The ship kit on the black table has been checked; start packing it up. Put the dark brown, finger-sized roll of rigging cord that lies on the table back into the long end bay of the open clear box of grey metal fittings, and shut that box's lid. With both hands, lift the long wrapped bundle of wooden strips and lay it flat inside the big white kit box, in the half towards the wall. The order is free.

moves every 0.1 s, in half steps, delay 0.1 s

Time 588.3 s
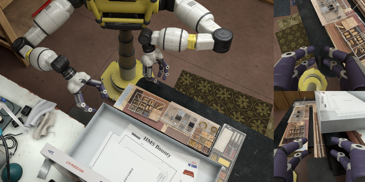C560 R436902457563564456442500419096t529439734i529561734m471561734r471439734e298894561 L535926517528589463420500440035t529530735i529470735m471470735r471530735e628840531

L498536503500498500500e493490496
L499522502e499502497
L499514502
L499508502
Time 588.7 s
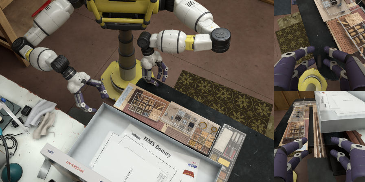C560 R436902457562564456442500419096t529439734i529561734m471561734r471439734e298894561 L535933517529589464421500439035t529530735i529470735m471470735r471530735e625837529

hold
Lr500501500
hold
Lt500494500i500506500m500506500r500495500
L500500500
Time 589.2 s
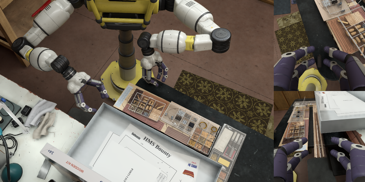C560 R436902457563564456442500419096t529439734i529561734m471561734r471439734e298895561 L535933518528589464421500439035t529530735i529470735m471470735r471530734e626838529

Lt500494500i500506500m500506500
Lt500494500i500506500m500506500r500495500
Lt500495500i500506500m500506500r500495500
Lt500494500i500506500m500506500r500495500
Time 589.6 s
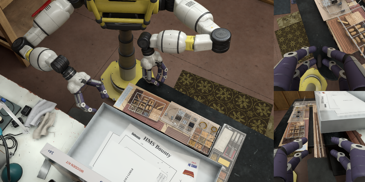C560 R436902457563564456442500419096t529439734i529561734m471561734r471439734e298895561 L535933518528589464421500439020t529522735i529477735m471477735r471524735e626838529

Lt500494500i500506500m500501500r500495500
Lt500494500i500506500m500500499r500495500
Lt500494500i500506500r500495500
Lt500494500i500506500r500495500
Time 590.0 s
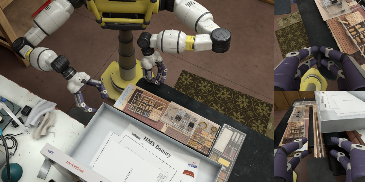C560 R436902457563564456442500419096t529439734i529561734m471561734r471439734e298895561 L535933518528589464421500439005t529514735i529484735m471478735r471518735e626838529

Lt500494500i500506500r500495500
L500502500t500494500i500507500r500495500
Li500508499r500495500
Lr500495500
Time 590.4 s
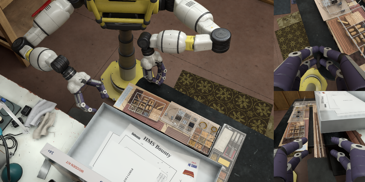C560 R436902457563564456442500419096t529439734i529561734m471561734r471439734e298895561 L535933518528589464421500439000t529510736i529488737m471478735r471513735e626838529

Lt500495498r500494500
Li500507497r500498499
Lt500492496i500511495m500506498r500496497
L503502499500500500500t500489495i500515494m500510497r500492496
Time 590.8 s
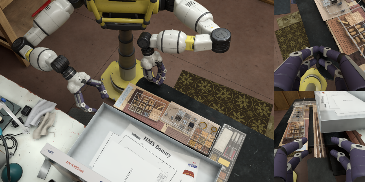C560 R436902457563564456442500419096t529439734i529561734m471561734r471439734e298895561 L534933518528589464421500439000t529510737i529488737m471477735r471509735e626838529

L501502498t500489495i500516493
Lt500488495i500517493m500510497r500491497
Li500518492m500511496r500490496
Lt500487494i500519492m500511496r500489495
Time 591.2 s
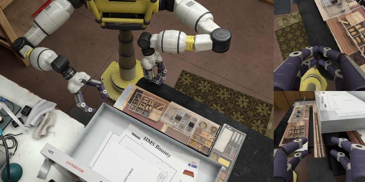C560 R436902457563564456442500419096t529439734i529561734m471561734r471439734e298895561 L535933517528589464421500439000t529509736i529489737m471480734r471508734e626838530

Lt500486494i500520491m500512495r500488494
Lm500513495
hold
hold
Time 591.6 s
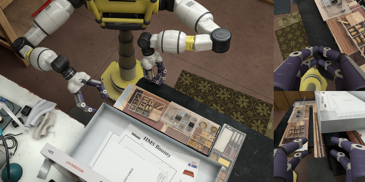C560 R436902457563564456442500419096t529439734i529561734m471561734r471439734e298895561 L535933517528589464421500439000t529509736i529489737m471480734r471507733e626838530

hold
hold
hold
hold
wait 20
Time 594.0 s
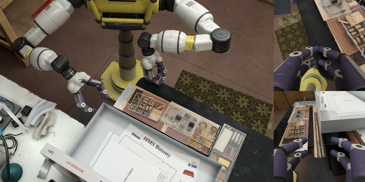C560 R436902457563564456442500419096t529439734i529561734m471561734r471439734e298895561 L535933517528589464421500439000t529509736i529489737m471480734r471507733e626838530

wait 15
L500490493500502500500
L500478486500506500500
L502458475500510500500
L505444463497514501500
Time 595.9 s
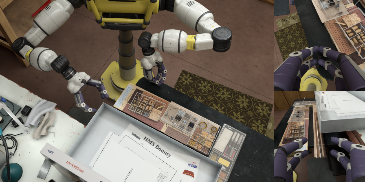C560 R436902457563564456442500419096t529439734i529561734m471561734r471439734e298895561 L534930515527589463419500441000t529509736i529489737m471480734r471507733e627837530

L508440452497518501500
L512448446498520499500
L519462436496522499500e548488536
L525476430496524499500e553498540
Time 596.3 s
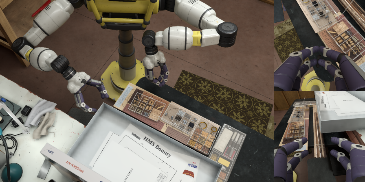C560 R436902457563564455442500419096t529439734i529561734m471561734r471439734e298895561 L536918504522589459412500453000t529509736i529489737m471480734r471507733e634832536

L530488426496526499500e555508541
L532496423494528501500e555518544
L533498421493528500500e560524544
L536498421493528500500e557526545
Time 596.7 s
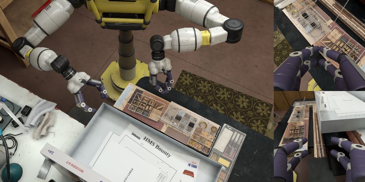C560 R436902457563564455442500419096t529439734i529561734m471561734r471439734e298894561 L542916487514588455404500472000t529509736i529489737m471480734r471507733e645833544

L536498421494528501500e550518545
L535500422494528501500
L536498421492528502500
L534498419492528502500
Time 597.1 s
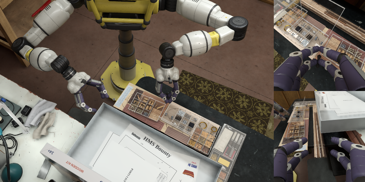C560 R436902457563564455442500419096t529439734i529561734m471561734r471439734e298895561 L549915470504587451400500493000t529509736i529489737m471480734r471507733e655837553

L535500422493528500500
L534504424493526500500e526516527
L524522446494518501500
L513536473496510502500
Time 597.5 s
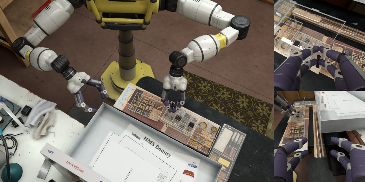C560 R436902457562564455442500419096t529439734i529561734m471561734r471439734e298895561 L556915453494586449401500512000t529509736i529489737m471480734r471507733e660841558

L504538491
L501528498
hold
L499506502
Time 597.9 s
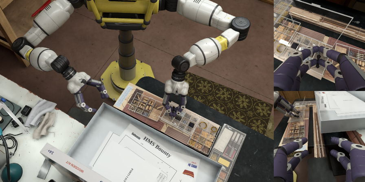C560 R436902457563564456442500419096t529439734i529561734m471561734r471439734e298895561 L556922451492585449401500515000t529509736i529489737m471480734r471507733e662845559

hold
hold
hold
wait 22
L499508502t500484493i500524489m500516494r500485493
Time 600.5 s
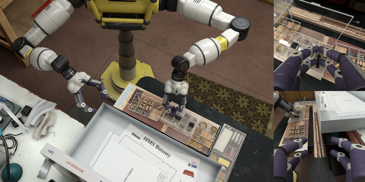C560 R436902457563564456442500419096t529439734i529561734m471561734r471439734e298895561 L556922451492585448401500515000t529509736i529489737m471480734r471507733e662845559

L498516503500502500500t500476488i500536482m500528488r500474487
L498516503t500470484i500544475m500536482r500466480
L499512502i500543475
R500500500 Lt500480489i500532483m500527488r500477487
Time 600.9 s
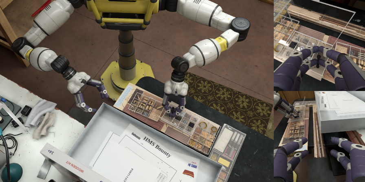C560 R436902457563564456442500419096t529439734i529561734m471561734r471439734e298895561 L556925452491585448401500516000t529508736i529490737m471481734r471506733e662846559

Lt500498495i500509493m500512496r500497497
Lt500510499i500493498m500500501r500512502
Lt500510500i500490499m500499501r500513502
Lt500508501m500497501r500511501
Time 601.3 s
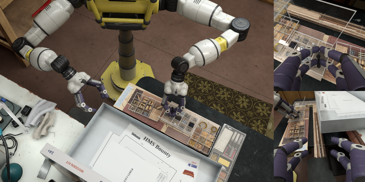C560 R436902457563564456442500419096t529439734i529561734m471561734r471439734e298895561 L556925452491585448401500516001t529514734i529487734m471482734r471514734e662847559

Lr500508501
Lr500507501
Lr500506502
L500500500m500497501
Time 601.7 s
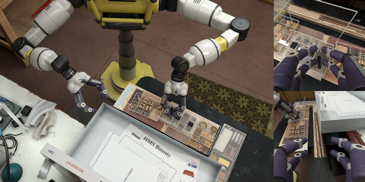C560 R436902457563564456442500419096t529439734i529561734m471561734r471439734e298895561 L556925452491585448401500516014t529520735i529480735m471482734r471520734e662847559

L500498500t500506500i500494500m500490501r500511501
L500494500t500508500i500492500m500486501r500514501
L500488500498498499500t500505500i500495500m500488501r500512501
L501474496497492501500t500513500i500486500m500477501r500522501
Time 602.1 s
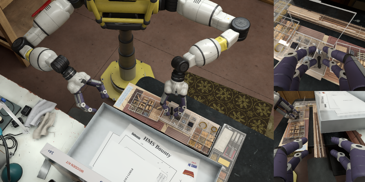C560 R436902457563564456442500419096t529439734i529561734m471561734r471439734e298895561 L556924452491585448401500516026t529526735i529474735m471476734r471528734e662846559

L501452491496486502500t500516500i500484500m500471501r500526500e488474492
L501422484496476502500i500486500m500480500r500516500
L502402482496470502500m500498500r500500499
L503394478495466504500m500507500r500493500
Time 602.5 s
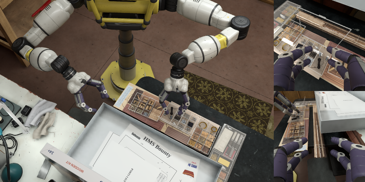C560 R436902457563564456442500419096t529439734i529561734m471561734r471439734e298895561 L557911449497583445400498502058t529542735i529459735m471449735r471551735e660842558

L504398476496464502500r500493500e460448469
L502412468496464502500e452448464
L498424456494464501500e445452459
L497444443493464503500
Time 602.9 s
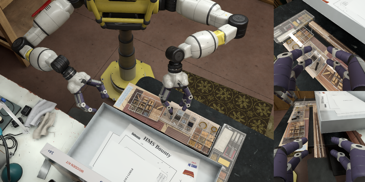C560 R436902457562564456442500419096t529439734i529561734m471561734r471439734e298894561 L558891443509582443403494477060t529543735i529457735m471457735r471543735e653832552

L495460432493462503500
L493478423493464503500
L492492418492464502500
L493502423493470500500
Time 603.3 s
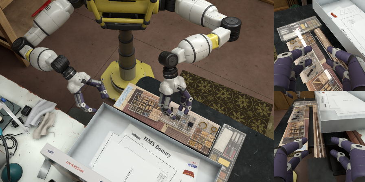C560 R436902457562564456442500419096t529439734i529561734m471561734r471439734e298894561 L557883429521581445413490452060t529543735i529457735m471457735r471543735e639826542

L494504436493476500500
L497502457493484500500
L498504474493490500500
L501520488
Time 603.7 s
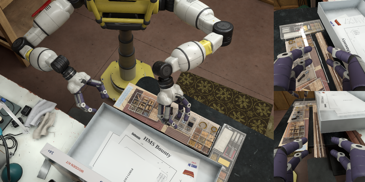C560 R436902456562564456442500419096t529439734i529561734m471561734r471439734e298894561 L556883417530580447422488438060t529543735i529457735m471457735r471543735e626826533

L501536496e504512498
L501544498e507512500
L499542502
L501538506
